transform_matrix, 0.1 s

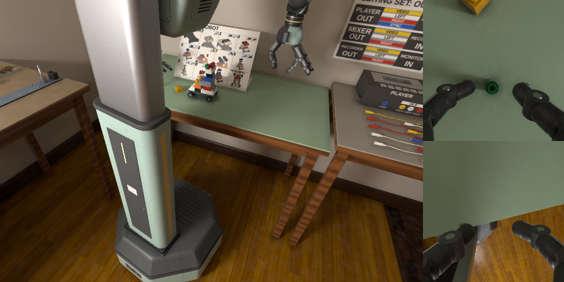R 381 -281 982, 0 0 -100, -1 -100 0, 36, tips 0 -28 145, 23 102 129, 0 26 147, -23 103 129. L 304 300 786, 8 -40 -91, -99 -9 -5, 36, tips 0 28 145, 23 -102 129, 0 -26 147, -23 -103 129. Base. Camera -509 -495 1299, 68 38 -63, 53 -85 7
right matrix: 1.000 -0.010 0.004 0.381 -0.010 -1.000 0.001 -0.281 0.004 -0.001 -1.000 0.982; gripper: 0.036; thumb: 0.000 -0.028 0.145; index: 0.023 0.102 0.129; middle: 0.000 0.026 0.147; ring: -0.023 0.103 0.129
left matrix: 0.062 -0.995 0.079 0.304 -0.910 -0.089 -0.404 0.300 0.409 -0.047 -0.911 0.786; gripper: 0.036; thumb: 0.000 0.028 0.145; index: 0.023 -0.102 0.129; middle: 0.000 -0.026 0.147; ring: -0.023 -0.103 0.129
base: 0.000 0.000 0.000

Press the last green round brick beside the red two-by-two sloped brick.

right matrix: 1.000 -0.010 0.004 0.380 -0.010 -1.000 0.000 -0.281 0.004 0.000 -1.000 0.982; index: 0.023 0.102 0.130; ring: -0.023 0.102 0.129
left matrix: 0.133 -0.988 0.084 0.305 -0.952 -0.151 -0.265 0.299 0.275 -0.044 -0.960 0.785; middle: 0.000 -0.027 0.147; ring: -0.023 -0.102 0.129
